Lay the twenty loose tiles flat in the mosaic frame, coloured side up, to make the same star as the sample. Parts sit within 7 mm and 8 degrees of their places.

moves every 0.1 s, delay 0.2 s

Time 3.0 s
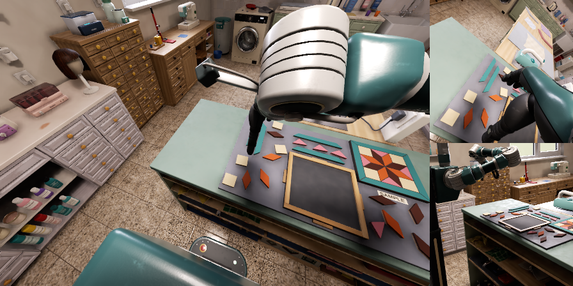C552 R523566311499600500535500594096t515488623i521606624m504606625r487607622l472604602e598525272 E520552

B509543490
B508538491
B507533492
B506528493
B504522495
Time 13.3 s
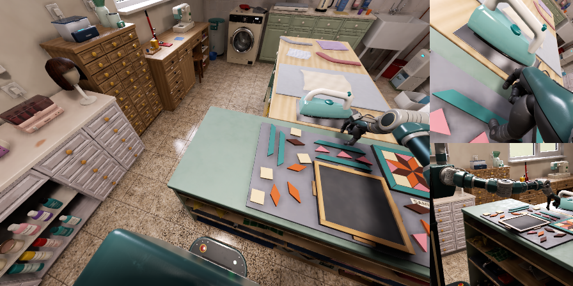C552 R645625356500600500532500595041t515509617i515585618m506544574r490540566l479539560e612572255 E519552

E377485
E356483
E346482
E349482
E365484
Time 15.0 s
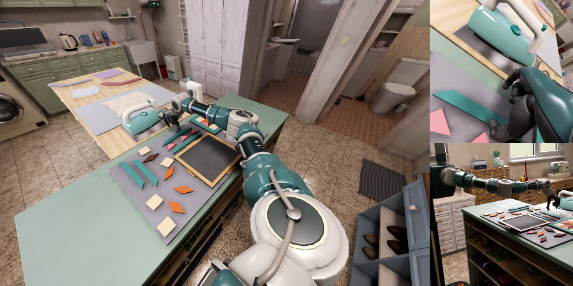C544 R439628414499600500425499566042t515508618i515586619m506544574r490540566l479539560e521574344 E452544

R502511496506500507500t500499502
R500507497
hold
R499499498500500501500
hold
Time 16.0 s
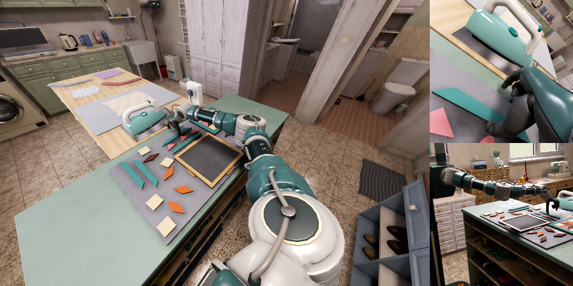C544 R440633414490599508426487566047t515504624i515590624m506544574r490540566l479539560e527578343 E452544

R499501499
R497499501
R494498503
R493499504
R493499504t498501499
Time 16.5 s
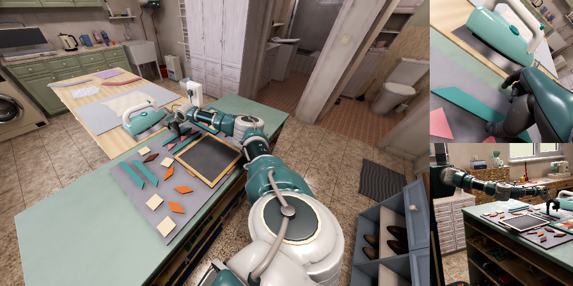C544 R439634415490599508426487566048t515504624i515590624m506544574r490540566l479539560e526579343 E452544

R495498503
R498497500t499501499
R500495498t500501500e498496501
R502493498t501500500
R501491498
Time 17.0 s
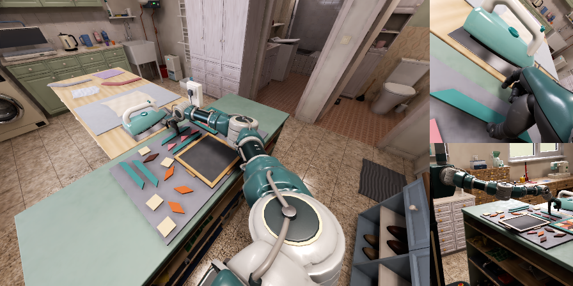C544 R436634417490599508426487566047t514504623i515590624m506544574r490540566l479539560e522578343 E452544

R501494497
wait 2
R500499498
R500499498500500499500t500501499i500497496
R500499499496500494500t500506493i500491487
R500498499492500490500t501512484i501489484
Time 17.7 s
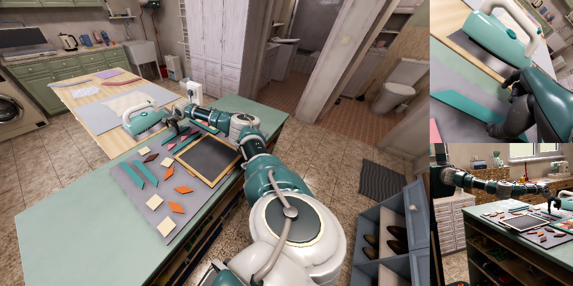C544 R437632417490599508426487566047t515504623i515589624m506544574r490540566l479539560e522577344 E452544

R500498496493500492500t501512486i501490489
R502499494t501510491i501491496
R505501494500499499500t501508497i500497499
R506502494t501505499i501496500
R505503494500499500500t500502500
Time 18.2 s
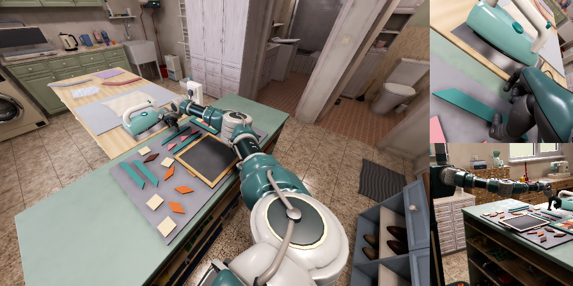C544 R438632416500600500425500566024t516519607i517573608m506544574r490540566l479539560e517575344 E452544

R504503494i500498500
R503503495500499500500t500501500
R503504495t500499499i500497499r500500499
R503505495500499500500t500501500i500499500
R503505496
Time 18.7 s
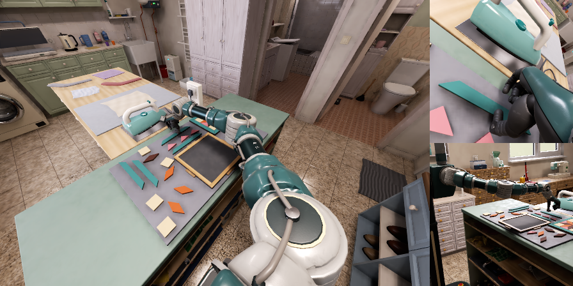C544 R439634414500600500424500565018t517524607i517570608m506544574r490540566l479539560e520577344 E452544

R502505497i500501500
R502505497i500501500
R501505497
R501504497
hold
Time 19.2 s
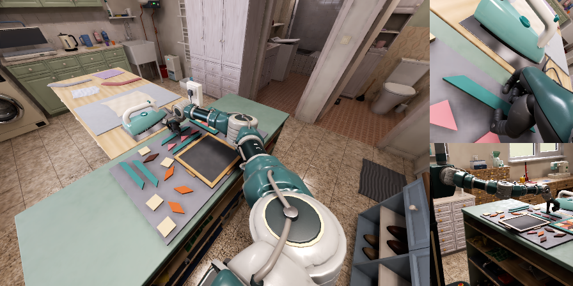C544 R440637413500600500423500564017t517524607i517570607m506544574r490540566l479539560e521578344 E452544

R500501498
hold
hold
hold
R500502498t501503500i500497500
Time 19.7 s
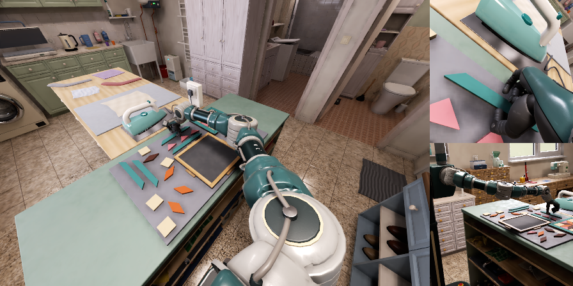C544 R441639413500600500423500564017t517524607i517570607m506544574r490540566l479539560e521578343 E452544

R500505498t501505500i501495500
R500505498
Ri500495500
Rt500497500i499500500
Rt500499499i500498499m500500499l500500499
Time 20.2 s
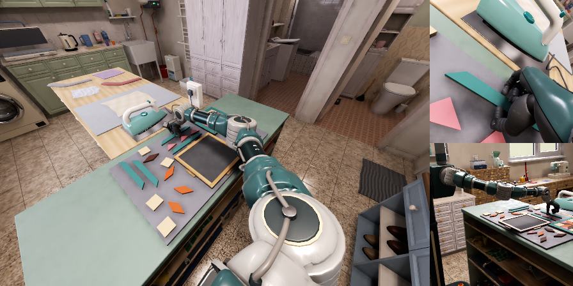C544 R441640413500600500423500564011t517528607i518565608m506544574r490540566l479539560e520579343 E452544

Rt500503498i501496498m500500497r500500497l500500497
Rt500506498i501494498
Rm500500497r500500497l501500497
R501498498t501506498i501494498m500500497r500500497l501501498
R503492496m500500497l501501498
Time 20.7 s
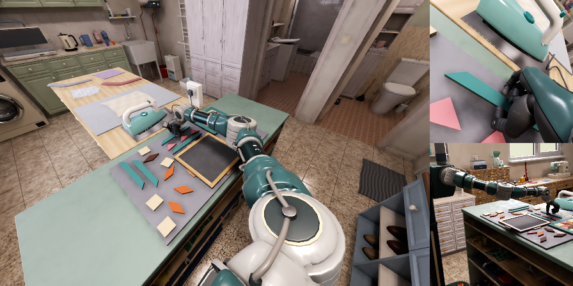C544 R440640413500600500423500564010t517528606i518563607m506544571r490540563l479539557e520579343 E452544

R506486494i501493498m500500497r500500497l500500498
R515481487i501493497m500500497l500500498
R524479478t500505498m500500497r500501497l500500498e539488501
R535481470e551485498
R541484464m500500497r499501498l500501498
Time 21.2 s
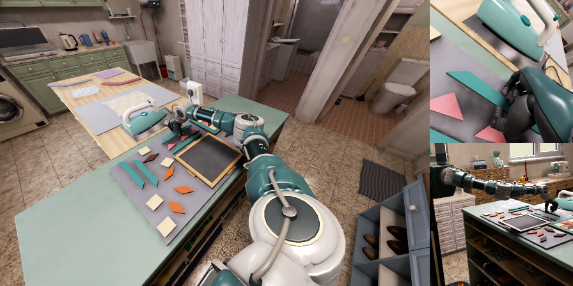C544 R445635409500600500423500564010t518529607i518563608m506544566r491540559l479540554e526577344 E452544

R545489462
R545492461
R545495461499500500500m500501499r500501499l500501499
R545497460499501500500
R546498460499501500500
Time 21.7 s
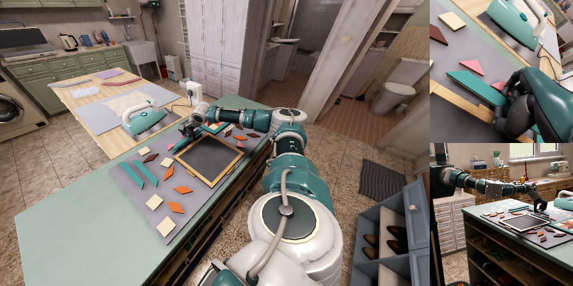C544 R468629390500600501423499564010t518529607i518563608m506544563r490542557l478541551e559568337 E452544

R546499460
R546501461
R546502461499500500500
R546503461499501500500e534472466
R544504462e530475465
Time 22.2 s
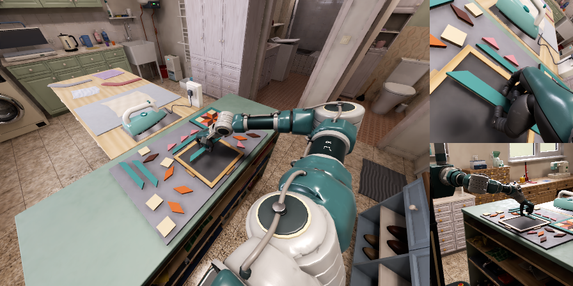C544 R491629371500600501424499565010t518529607i518563608m506545563r490542556l478542551e581554323 E452544

R538505467
R531507473499500500500
R521508481
R512508488
R505505493
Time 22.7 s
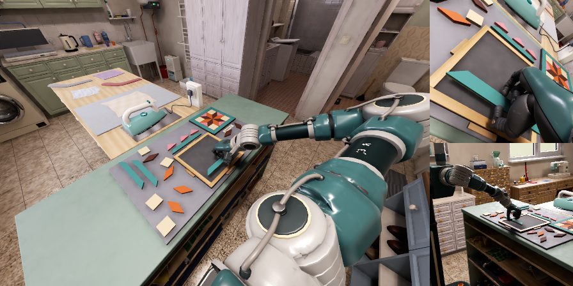C544 R508632356499600500425500566010t518529607i518563608m506545563r490542556l478542551e592543309 E452544

hold
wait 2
Rt499506497r500501500
hold
R499500500
hold
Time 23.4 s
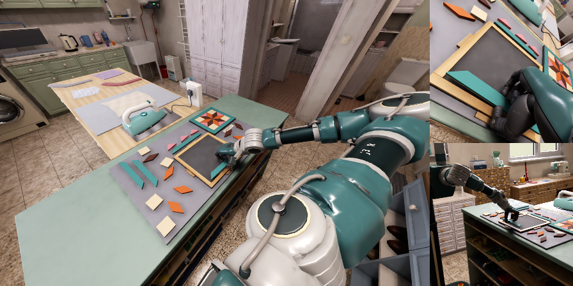C544 R510633354499600499425500566010t518529607i518563608m506545563r490543556l478542551e592543308 E452544

R499500500
hold
hold
R498503500
R497507501499499501500
R498508500
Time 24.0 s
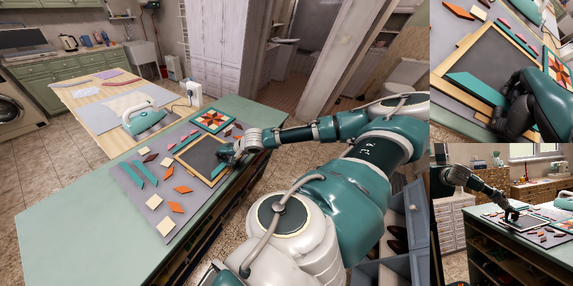C544 R510634355500600499425500566010t518529607i518563608m506545563r490543556l478542551e592543309 E452544

R499507499
R500504498
R500502498
hold
hold
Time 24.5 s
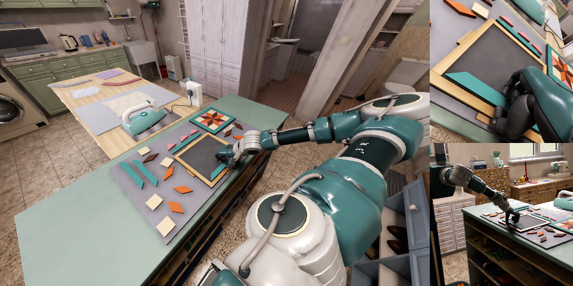C544 R509637355499600498424500565010t518529607i518563608m506545563r490543556l478542551e591545310 E452544

hold
R500499498t500503499i501496499
Rt501500500i500499500
Rt500499500i500501500
R499498499t500498500i500502500
R495495499t499497500i499503500
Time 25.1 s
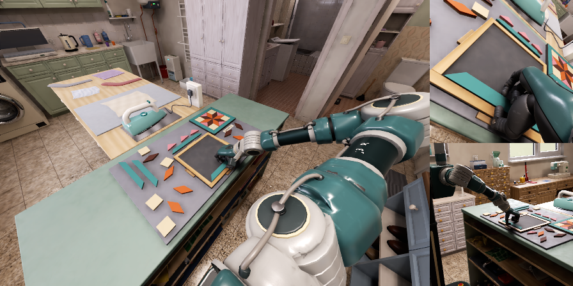C544 R509637355499600498424500565010t518529607i518563608m506545563r490543556l478542551e591544310 E452544

R490492500t499493500i499507499m500499505r500500503l500499501
R479489502500501500500t498490501i498512500m500498507r500499504l501498505
R469489503500503500500t499491501i499510500m500498508r500498507l500498504
R458490505501506500500t499495500m500500506r500499504l501498504
R451492506501508499500m500501504r500500503l500499504
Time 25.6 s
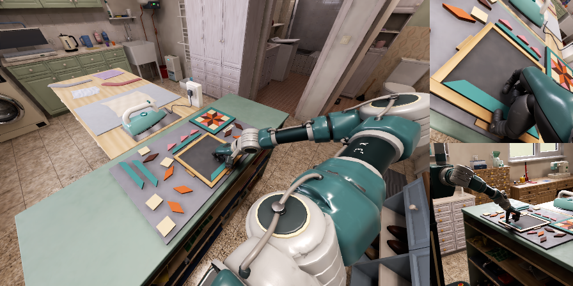C544 R505634356499600498424500566021t517521607i517571608m506544567r490543559l478541552e590546312 E452544

R448494506501509499500m500501503r500500502
R447495507501509500500l500500503
R448496507501509500500r500500502
R448497506501509500500r500499501
R448498505501509500500r500499501
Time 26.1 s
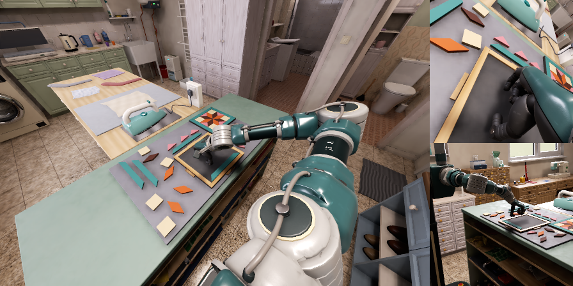C544 R479631360499600499435500576029t516516607i516577608m506544574r490541564l478539559e572561330 E452544

R448499505501509500500e448521523
R448500506501508499500e446517520
R448501506501508499500e445516516
R448503506501509500500e444515512
R449504506501509500500
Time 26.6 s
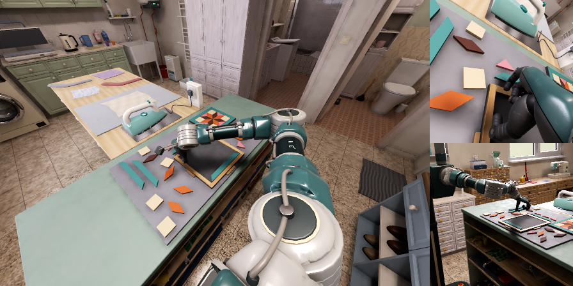C544 R452631364500600499447500585029t516516607i516577608m506544574r490540566l478539560e546572342 E452544

R449506506501509500500
R450507505501508500500
R457509504501506500500
R467511503501504500500
R479511502
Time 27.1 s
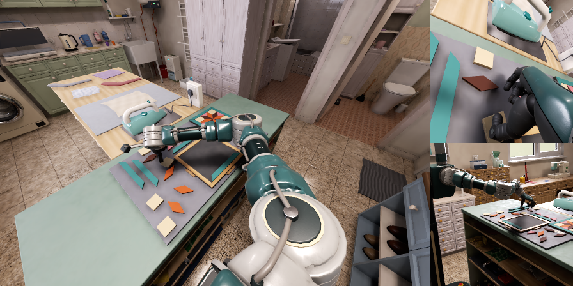C544 R429633367500600499460501592029t516516607i516577608m506544574r490540566l478539560e522578344 E452544

R489510500
R496506499
hold
hold
R501499499
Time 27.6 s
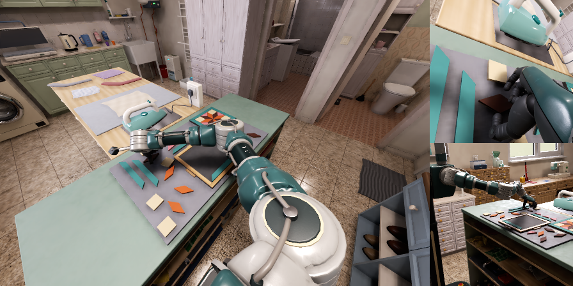C544 R419638369500600500463500593029t516516607i516577608m506544574r490540566l478539560e511581342 E452544

hold
hold
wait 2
R501498498
hold
hold
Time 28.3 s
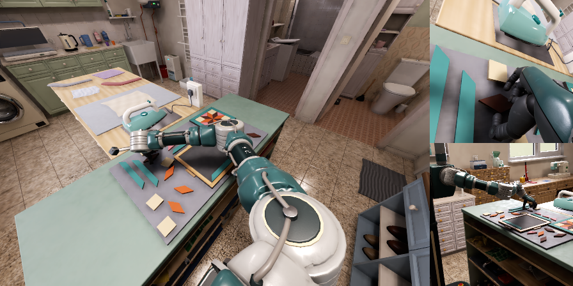C544 R419638369500600500463500593029t516516607i516577608m506544574r490540566l478539560e512581342 E452544

hold
R499504499t501506499i500494500
R499508499i501489500
R500507499i501495500
R500502499i501495500
Rt500501500
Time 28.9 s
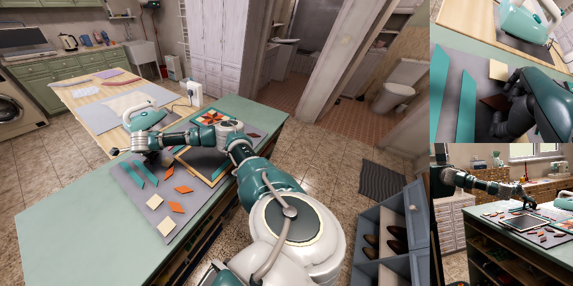C544 R419640369500600500463500593020t516521606i517570608m506544574r490540566l478539560e511582342 E452544

Rt500501500
Ri500499499
Rt500503499i500497498m500500498r500500499l501501499
Rt501505498i501494497m500500497r500500497l501500497
Rm500500497l501500497
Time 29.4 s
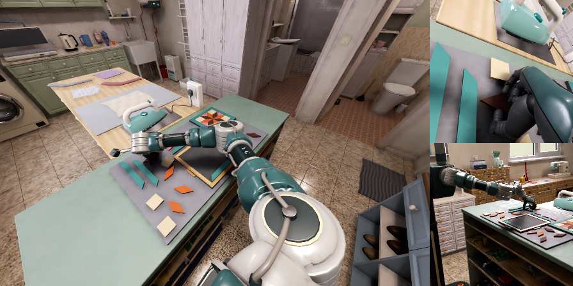C544 R419640369500600500463500593017t517523606i517568608m506544574r490540565l479539559e511582342 E452544

Rt500505499i501492498m500500497r500500497l501500497
R501498498m500500497r500500497l501500497
R503494498t500505498m500500497r500500497
R507489498m500500497r500500497l500500498e507492503
R517485497500498500500
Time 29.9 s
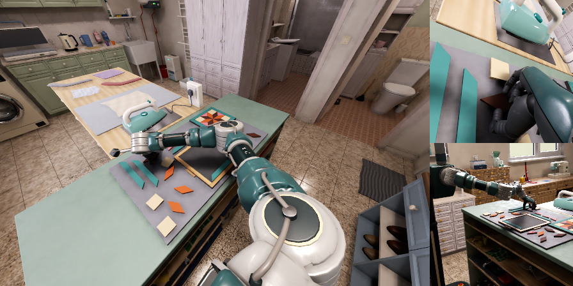C544 R419640369500600500463500593017t517524607i517567608m507544569r491540561l480539555e511582342 E452544

R528484495500496500500m500500497r500501497l500501498
R541486494500493500500
R548488494500490500500m500500497r499501498
R551492493500488499500m500501498r499501499l500501499
R551494492499488499500
